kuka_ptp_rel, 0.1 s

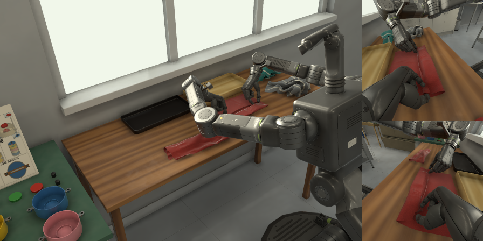R joints 87 23 -64 56 110 -95 -40, 556 -101 18, -48 1 -88, 12 99 -5, 10, tips 15 29 124, 15 65 125, 6 43 74, -10 40 66, -21 39 59. L joints 90 25 -70 54 115 -94 -44, 559 120 18, -48 0 -88, -10 99 6, 10, tips 15 -29 124, 15 -65 125, 7 -43 74, -10 -40 66, -21 -39 59. Torso joints 146. Base. Camera -529 1038 937, 71 -44 -55, -56 -82 -6

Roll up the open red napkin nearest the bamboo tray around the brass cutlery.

R: PTP_REL {A1 0.16, A2 0.01, A3 0.07, A4 -0.03, A5 0.04, A6 -0.16, A7 0.08}
R: GRIP(10.2)
L: PTP_REL {A1 0.26, A2 0.06, A3 0.06, A4 0.43, A5 -0.16, A6 0.17, A7 0.30}
L: GRIP(10.2)
